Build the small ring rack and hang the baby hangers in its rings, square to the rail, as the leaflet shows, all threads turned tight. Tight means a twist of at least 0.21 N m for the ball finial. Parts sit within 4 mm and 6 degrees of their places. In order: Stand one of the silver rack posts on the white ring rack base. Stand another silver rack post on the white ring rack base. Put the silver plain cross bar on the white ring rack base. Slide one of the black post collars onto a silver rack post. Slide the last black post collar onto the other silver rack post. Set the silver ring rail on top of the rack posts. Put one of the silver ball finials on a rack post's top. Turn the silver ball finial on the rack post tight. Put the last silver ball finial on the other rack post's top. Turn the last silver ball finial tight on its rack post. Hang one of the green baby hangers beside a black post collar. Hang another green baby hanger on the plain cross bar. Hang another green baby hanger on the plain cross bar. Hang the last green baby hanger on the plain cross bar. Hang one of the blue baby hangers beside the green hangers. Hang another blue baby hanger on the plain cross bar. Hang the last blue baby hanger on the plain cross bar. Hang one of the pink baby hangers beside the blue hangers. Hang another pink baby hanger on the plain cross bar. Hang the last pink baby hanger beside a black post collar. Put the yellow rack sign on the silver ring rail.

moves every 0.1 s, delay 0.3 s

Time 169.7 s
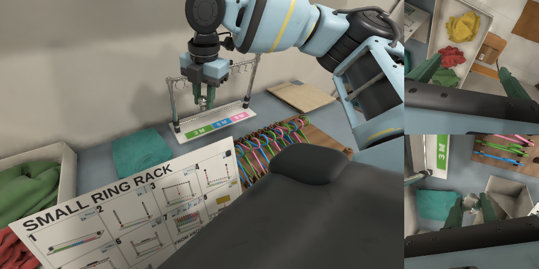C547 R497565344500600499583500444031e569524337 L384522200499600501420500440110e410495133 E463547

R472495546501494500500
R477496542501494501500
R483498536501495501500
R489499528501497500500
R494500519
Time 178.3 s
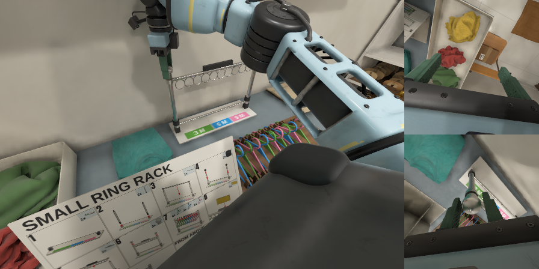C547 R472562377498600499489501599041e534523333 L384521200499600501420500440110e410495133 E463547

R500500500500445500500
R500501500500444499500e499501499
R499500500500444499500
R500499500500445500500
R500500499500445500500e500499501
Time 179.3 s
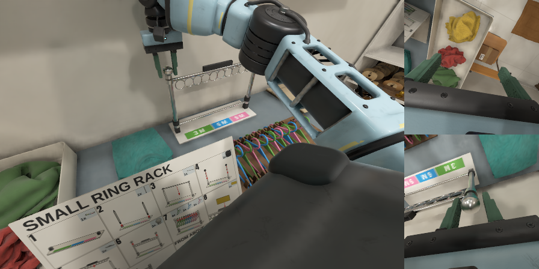C547 R472563377499600499418498443041e534525334 L384522200499600501420500440110e410495133 E463547

R500500500500445500500
R500500500500444500500
R500500500500444500500
R500500500500445499500e499498499
R499501500501445499500
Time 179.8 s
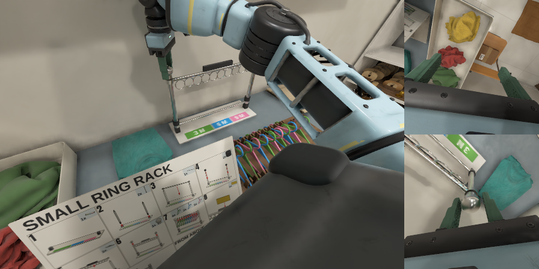C547 R472562377498600500507500400041e534525334 L384522200499600501420500440110e410495133 E463547

R499500499501445500500
R500500500500448500500
R501500500500468500500
R500500500500488500500
hold
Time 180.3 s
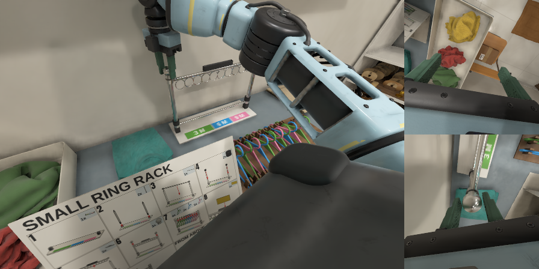C547 R472562376498600500588501453041e534525334 L384522200499600501420500440110e410495133 E463547

R500500500500500500488
hold
hold
hold
hold
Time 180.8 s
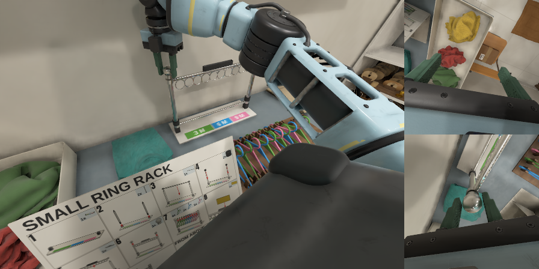C547 R472562376498600500593502463032e535526334 L384522200499600501420500440110e410495133 E463547

hold
R500500500500523500500e499498500
R500500500499546500500
R500500500499555501500e500497500
R500500500500555501500
R500500500500555500500
R500500500499556500500
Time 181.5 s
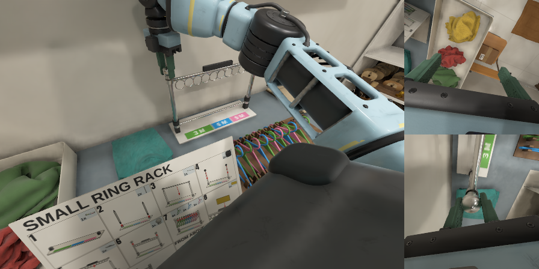C547 R472563377498600499560501420032e534525334 L384522200499600501420500440110e410495133 E463547

R500500500499556501500e500497500
R500500500499555501500
R500500500499555501500
R500500499499556501500
R500501499499556501500e502497500
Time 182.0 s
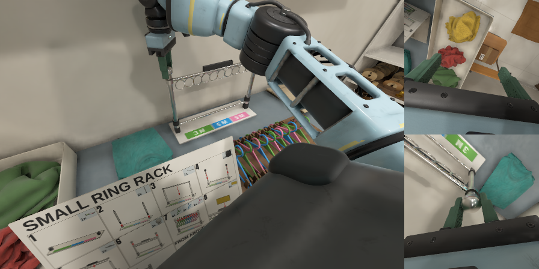C547 R472563377498600500462499407032e535525334 L384522200499600501420500440110e410495133 E463547

R500501499499555501500
R500501500499555501500
R499501500499555501500
R499501500499555501500
R499501500500555501500e501498500
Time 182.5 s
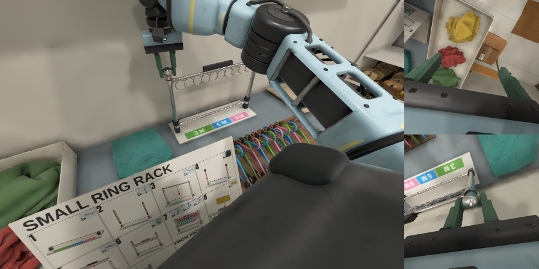C547 R472563377498600500401498485032e535524334 L384522200499600501420500440110e410495133 E463547

R498501499500555501500
R498501499500556501500
R498501500500555501500e501497499
R498501500500555501500
R498500499500555501500
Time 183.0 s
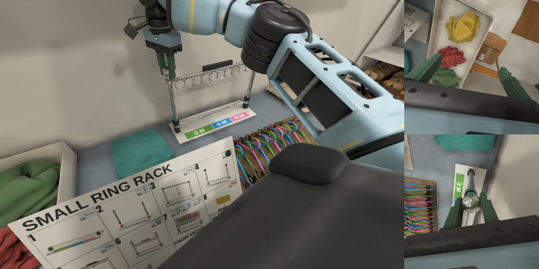C547 R472563377499600500437499578032e535524334 L384522200499600501420500440110e410495133 E463547

R498500499500552501510
R498500500500532501509
R498500500500512501500
R500500500
R501500500500496500500
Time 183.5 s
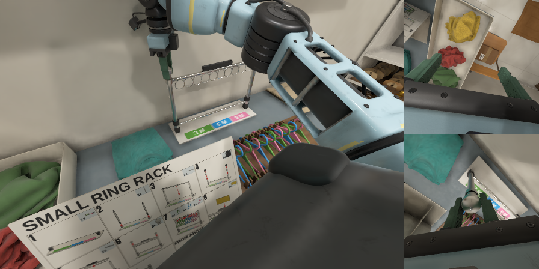C547 R472563377498600500521500598041e535523333 L384522200499600501420500440110e410495132 E463547

R501500500500476500500
R500500500500456499500e499499499
R500501500500447499500
R500500500501445500500
R500500500501445500500
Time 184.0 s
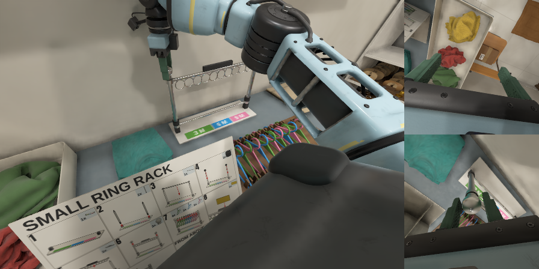C547 R472563377498600500489500599041e535523334 L384522200499600501420500440110e410495133 E463547

R500500500500445499500e498499499
R500500500500444499500
R500499501501445500500
R500500500500445500500
R500500500500445499500e498500499
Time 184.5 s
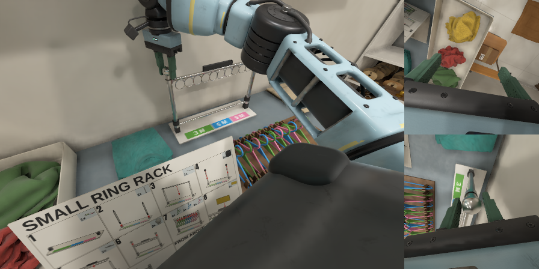C547 R472563377498600500409498542041e535524334 L384522200499600501420500440110e410495133 E463547

R500500500501445499500
R500500500501444500500
R500501500500445500500e500500500
R500500501500445499500
R500499500501444499500
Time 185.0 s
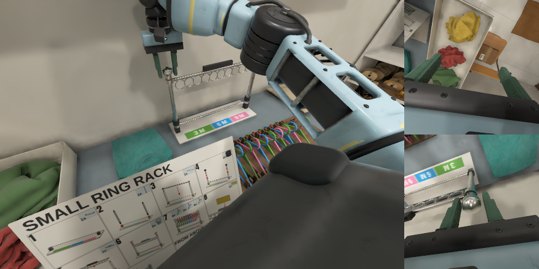C547 R472563377497600499424498435041e535525334 L384522200499600501420500440110e410495133 E463547

R500501500501445499500
R500500500501445500500e500500501
R500500500500445500500
R501500500500445499500
R500500500501444499500e499500500
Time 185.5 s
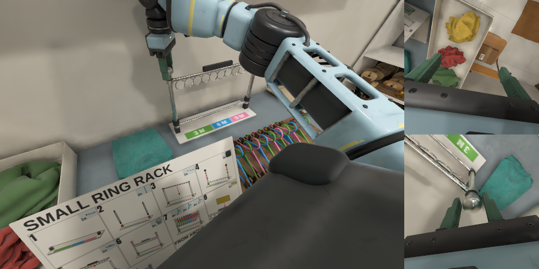C547 R472563377498600500506500400041e534525334 L384522200499600501420500440110e410495133 E463547

R500500500501444500500
R500500500501448500500
R500501500500467499500
hold
hold
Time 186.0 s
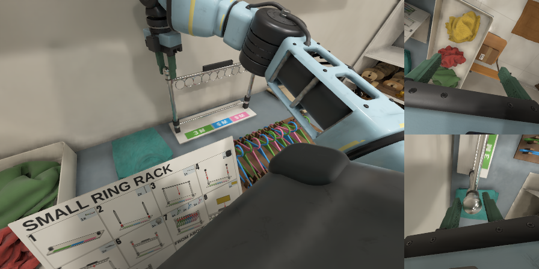C547 R472563377498600500588502453041e535526334 L384522200499600501420500440110e410495133 E463547

R500499500500500500488
hold
R500500500
hold
hold
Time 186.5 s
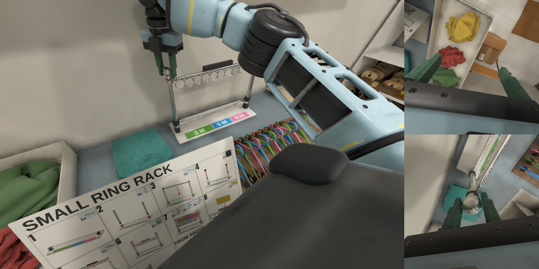C547 R472563377499600499593501462032e534526334 L384522200499600501420500440110e410495133 E463547

hold
R500500500500523501500e503495500
R500500500500546501500
R500500500500555500500
R500500500500556500500
R500500500500556500500
R500500500500555501500e501498500
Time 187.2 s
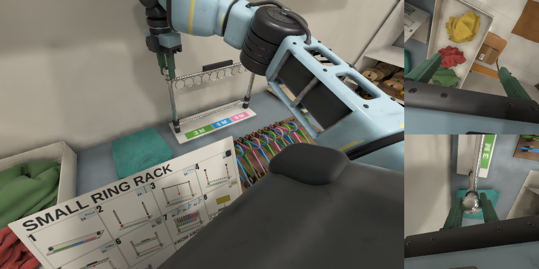C547 R472563377499600500560501420032e534525334 L384522200499600501420500440110e410495133 E463547

R500500500500555501500
R500500500500555500500
R500500501500556500500
R500500500500556500500e500498499
R500500500500555501500
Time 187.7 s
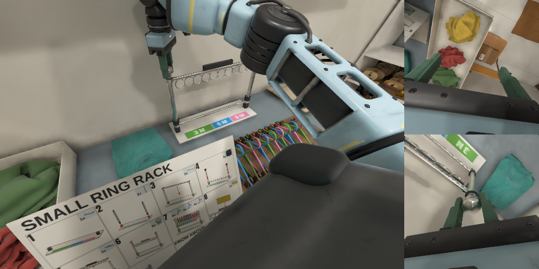C547 R472562377499600500462499407032e534524333 L384521200499600501420500440110e410494133 E463547

R500500500500555501500
R500500500500556500500e498497499
R500500500499555500500
R500500500500555501500
R500500500500555501500
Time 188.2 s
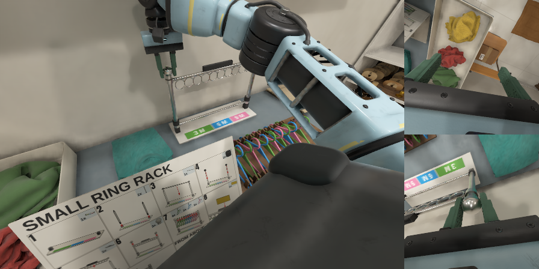C547 R472563377500600500401500485032e534524333 L384522200499600501420500440110e410495133 E463547

R500500500500555501500e502498500
R499500500500556501500
R499500501500556501500
R500500501500556501500
R500500500500555500500e502496499
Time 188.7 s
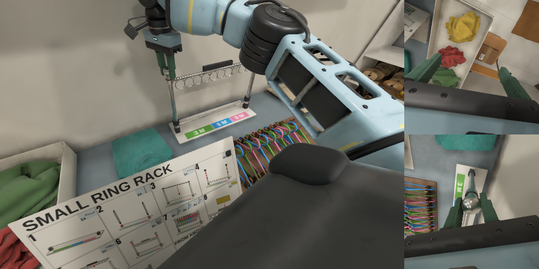C547 R472563377499600499436500577032e534523333 L384522200499600501420500440110e410495133 E463547

R500500500500551500509
R500500500501533500500
hold
R500500500500502500500
R500500500500496500500
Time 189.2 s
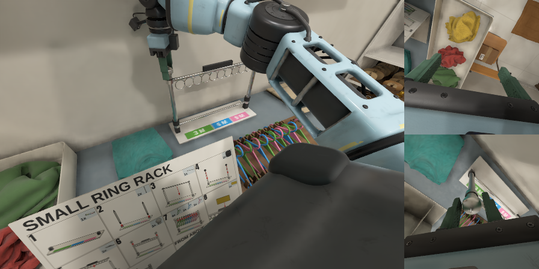C547 R472563377498600499521501598041e534523333 L384522200499600501420500440110e410495133 E463547

R500500500500477500500
R500500500500456500500
R500500500500446500500
R500500500500445499500e498499499
R500500500500445499500
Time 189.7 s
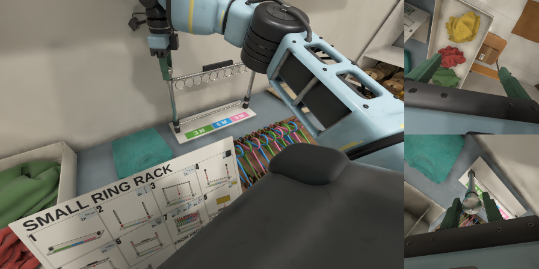C547 R472563377498600499490501599041e534524333 L384522200499600501420500440110e410495133 E463547

R500500500500445500500
R500501500500444500500
R500500501500444500500e500498499
R500500500500444500500
R500499500500445500500
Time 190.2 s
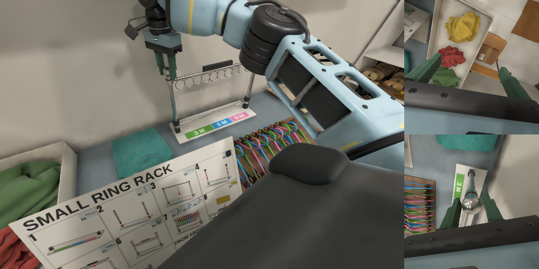C547 R472563377499600499409499542041e534525334 L384522200499600501420500440110e410495133 E463547

R500500500500445499500
R500500500501445499500
R500500500500445500500
R500500500500444500500e501499500
R500501500500444500500
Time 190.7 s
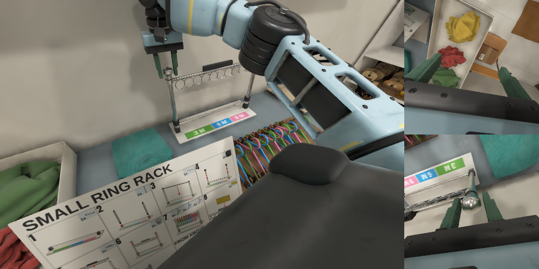C547 R472563377499600500417499444041e534525334 L384522200499600501420500440110e410495133 E463547

R500500500501445499500
R500500500501445499500
R500500500500445500500e502499500
R500500500500444500500
R500500500500444500500
